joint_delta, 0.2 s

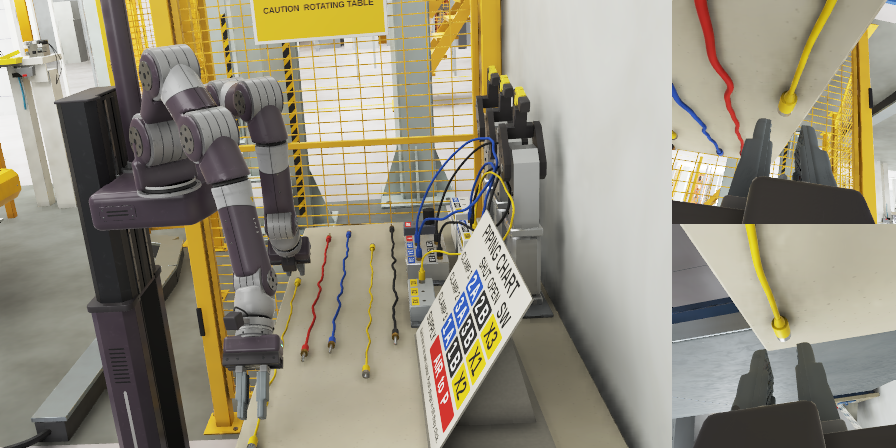R joints 49 34 83 49 -125 32 -17, 265 -576 53, 0 -66 -75, 100 0 0, 22. L joints -55 79 -6 106 -34 43 -2, 265 43 53, -1 67 -75, -100 -1 1, 22. Torso joints 875. Base. Camera 521 -1586 702, -8 95 -31, 99 6 -8

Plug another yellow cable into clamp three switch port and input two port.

R513563474458489496489500 L508520514496465474526500 B500500500
